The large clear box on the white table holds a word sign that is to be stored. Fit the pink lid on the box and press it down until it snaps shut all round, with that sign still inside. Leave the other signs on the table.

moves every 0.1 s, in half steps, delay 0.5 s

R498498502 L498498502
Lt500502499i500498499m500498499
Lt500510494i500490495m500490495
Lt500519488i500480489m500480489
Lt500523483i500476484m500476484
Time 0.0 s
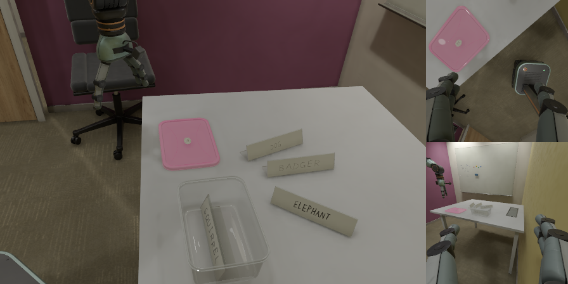C537 R366588244589507546546491412127t500425646i512574647m488574647e277548279 L447602438500600500444500417126t500575645i512426647m488426647e408498490

Lt500518485i500481486m500481486
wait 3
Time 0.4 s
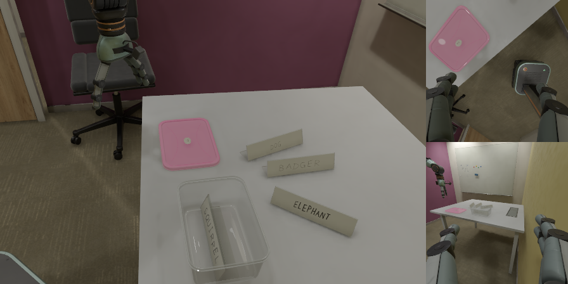C537 R366588244589507546546491412127t500425646i512574647m488574647e277548279 L447602438500600500444500417126t500584640i512417642m488417642e407498490

L500496500
L516494502501506494500
L536490502503512488500
L557486501506520483500
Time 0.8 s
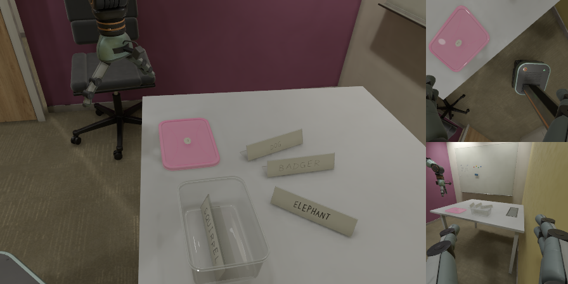C537 R366588244589507546546491412127t500425646i512574647m488574647e277548279 L447602438500600500444500417126t500602626i512400630m488400630e407498490

L572484500507524479500
L582482502508526475500
L583482506508528475500
L581480514506532481500
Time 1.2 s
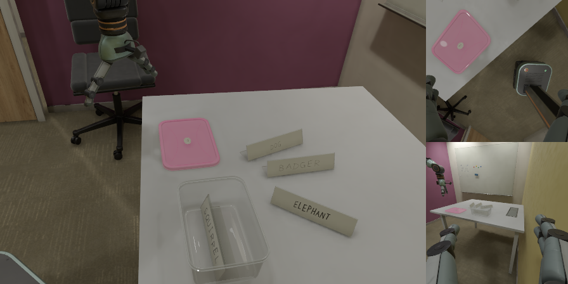C537 R366588244589507546546491412127t500425646i512574647m488574647e277548279 L451601438504600501440503420126t500602626i512400630m488400630e405502490

L574476525507534489500
L561474540504534499500
L548474552502534509500
L530476558503532515500
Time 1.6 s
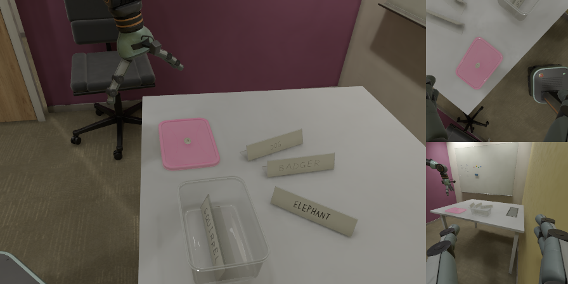C537 R366588244589507546546491412127t500425646i512574647m488574647e277548279 L471598439522597504426519435126t500602626i512400630m488400630e402515488

L519478560504530519500
L515478561503528523500
L512480556501526523500
L510482545502522517500
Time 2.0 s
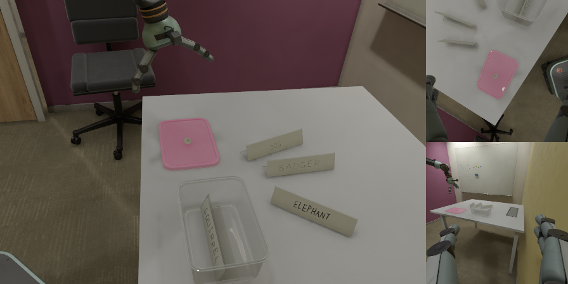C537 R366588244589507546546491412127t500425646i512574647m488574647e277548279 L483593446522598501414520454126t500602626i512400630m488400630e405513487

L505488532502516511500
L500492516503508507500
L497496505
hold
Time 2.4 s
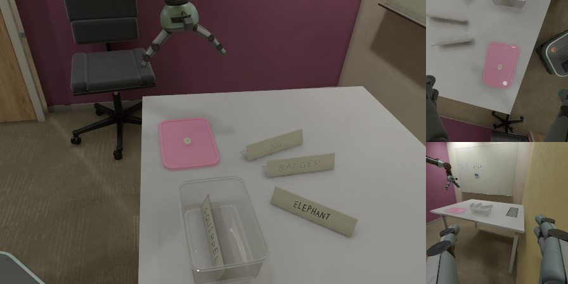C537 R366588245589507546546491412127t500425646i512574647m488574647e277548279 L487589460505600499403504475126t500602626i512400630m488400630e409514484

L496498499500500498500
hold
hold
L498498502
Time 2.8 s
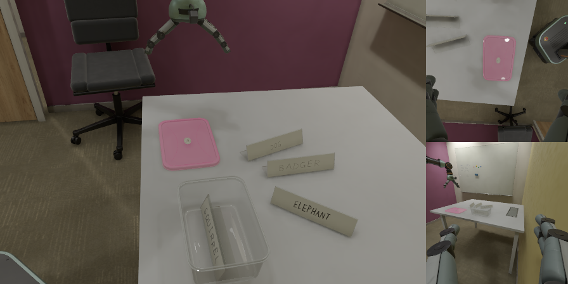C537 R366588245589507546546491412127t500425646i512574647m488574647e277548279 L487588463500600500402500480126t500602626i512400630m488400630e410517481

hold
L496496501
hold
L496496501
hold
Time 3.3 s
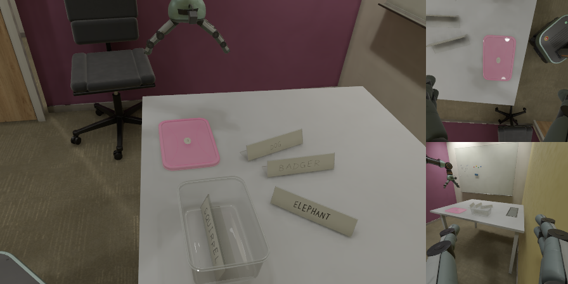C537 R366588245589507546546491412127t500425646i512574647m488574647e277548279 L487588463501600500402501480126t500602626i512400630m488400630e410516482

hold
L498498502
R498500500 L498500502
R498508500e502510498 L498506502e500512498
R498518500e502520500 L498516500e500522498
